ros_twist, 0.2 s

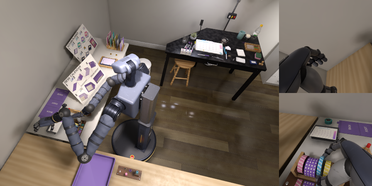R 417 329 838, -7 58 -81, 98 18 4, 77, tips 14 14 125, 22 76 125, 5 137 114, -16 131 109, -36 117 92. L 432 519 1116, 14 45 -88, -84 -41 -34, 68, tips 15 -5 124, 21 -88 126, 4 -88 125, -12 -89 122, -28 -90 108. Base. Camera -326 683 2264, 23 -53 -81, -89 -46 4

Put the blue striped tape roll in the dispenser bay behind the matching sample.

right_twist: {linear: {x: 0.000, y: 0.001, z: -0.027}, angular: {x: 0.00, y: 0.00, z: 0.00}}
right_gripper: {position: 0.073}
right_thumb: {thumb_x: 0.000, thumb_y: 0.000, thumb_z: 0.000}
right_index: {index_x: 0.000, index_y: 0.000, index_z: 0.000}
right_middle: {middle_x: 0.000, middle_y: 0.000, middle_z: 0.000}
right_ring: {ring_x: 0.000, ring_y: 0.000, ring_z: 0.000}
right_little: {little_x: 0.000, little_y: 0.000, little_z: 0.000}
left_twist: {linear: {x: 0.000, y: 0.000, z: 0.000}, angular: {x: 0.00, y: 0.00, z: 0.00}}
left_gripper: {position: 0.068}
left_thumb: {thumb_x: 0.000, thumb_y: 0.000, thumb_z: 0.000}
left_index: {index_x: 0.000, index_y: 0.000, index_z: 0.000}
left_middle: {middle_x: 0.000, middle_y: 0.000, middle_z: 0.000}
left_ring: {ring_x: 0.000, ring_y: 0.000, ring_z: 0.000}
left_little: {little_x: 0.000, little_y: 0.000, little_z: 0.000}
cmd_vel: {linear: {x: 0.000, y: 0.000}, angular: {z: 0.00}}
